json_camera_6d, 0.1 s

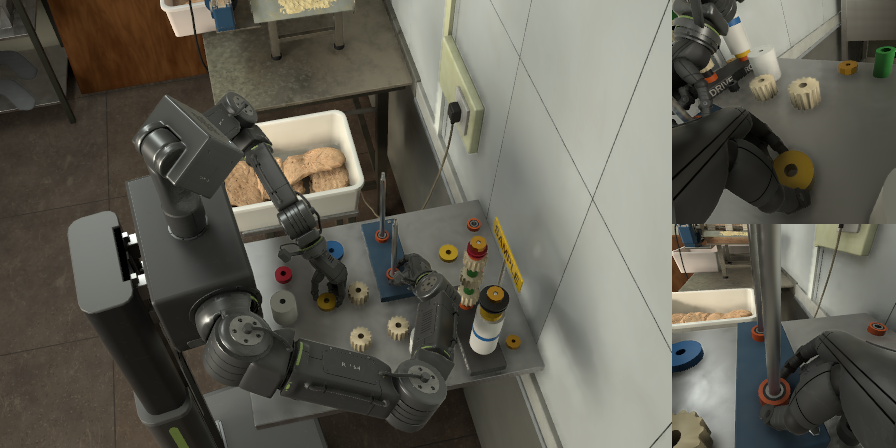R 136 114 1689, -55 29 78, 36 -77 53, 19, tips 14 18 104, 14 62 105, 5 38 53, -9 36 47, -19 35 43. L -18 172 1680, -11 85 52, -93 -26 24, 25, tips 12 -11 105, 12 -61 105, 5 -37 62, -8 -34 55, -18 -33 49. Base. Camera 1476, -4 -59 -81
{"right": {"position": [0.136, 0.114, 1.689], "rotation": [-0.754, -0.575, -0.319, 0.358, -0.766, 0.535], "gripper": 0.019, "thumb": [0.014, 0.018, 0.104], "index": [0.014, 0.062, 0.105], "middle": [0.005, 0.038, 0.053], "ring": [-0.009, 0.036, 0.047], "little": [-0.019, 0.035, 0.043]}, "left": {"position": [-0.018, 0.172, 1.680], "rotation": [-0.341, 0.458, -0.821, -0.934, -0.265, 0.240], "gripper": 0.025, "thumb": [0.012, -0.011, 0.105], "index": [0.012, -0.061, 0.105], "middle": [0.005, -0.037, 0.062], "ring": [-0.008, -0.034, 0.055], "little": [-0.018, -0.033, 0.049]}, "base": [0.000, 0.000, 0.000]}

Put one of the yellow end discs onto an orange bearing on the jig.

{"right": {"position": [0.147, 0.116, 1.672], "rotation": [-0.759, -0.597, -0.261, 0.414, -0.751, 0.515], "gripper": 0.028, "thumb": [0.013, 0.011, 0.105], "index": [0.013, 0.068, 0.105], "middle": [0.005, 0.038, 0.058], "ring": [-0.009, 0.035, 0.050], "little": [-0.018, 0.034, 0.048]}, "left": {"position": [-0.013, 0.155, 1.655], "rotation": [-0.333, 0.459, -0.824, -0.937, -0.258, 0.235], "gripper": 0.010, "thumb": [0.014, -0.025, 0.103], "index": [0.014, -0.047, 0.102], "middle": [0.005, -0.037, 0.059], "ring": [-0.008, -0.034, 0.053], "little": [-0.017, -0.033, 0.048]}, "base": [0.000, 0.000, 0.000]}
